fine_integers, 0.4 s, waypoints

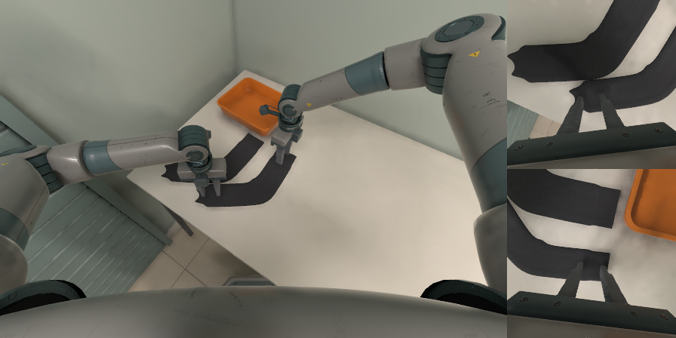R 609 -108 831, 0 0 -100, 83 -55 0, 42. L 463 144 831, 0 0 -100, 5 -100 0, 39. Base. Head 0 58. Camera 126 1 1520, 53 0 -85, 0 -100 0
60944,-10836,83066,27672,14812,-42,4153,46306,14420,83074,-31362,-707,40,3896,0,0,0,-7,10118

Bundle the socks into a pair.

60954,-10875,81435,27655,14835,24,4153,46285,14386,81463,-31373,-677,-6,3896,-13,-14,2,-7,10115
